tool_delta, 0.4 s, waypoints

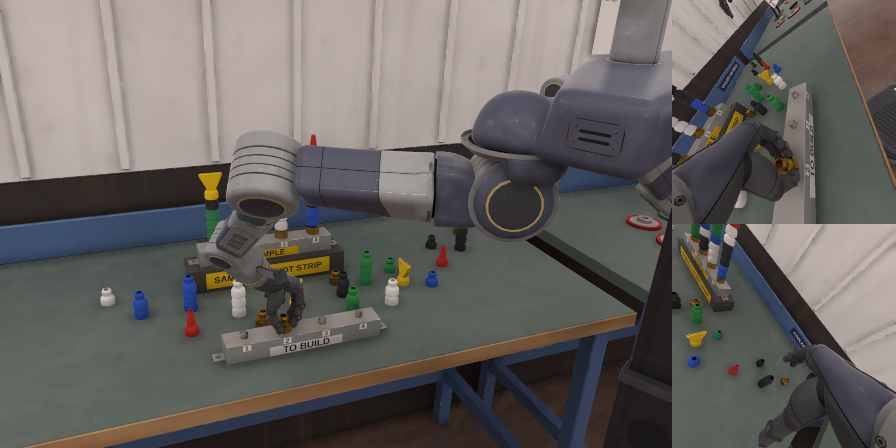R 399 448 1371, 0 100 0, -74 0 67, 96, tips 15 -12 123, 24 105 124, 6 106 125, -10 40 66, -21 39 60. L -87 649 1000, 1 100 2, -65 2 -76, 19, tips 21 -29 124, 24 -62 125, 5 -63 124, -10 -42 56, -22 -42 51. Base. Camera 1555, 1 40 92, 100 -2 0

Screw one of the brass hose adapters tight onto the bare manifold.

R498500501500500500500t500500500i499500500m500500500r500500501l500501501 L499499500500502566484t491477492i499508497m500510496r500500500l500500500 B500499500
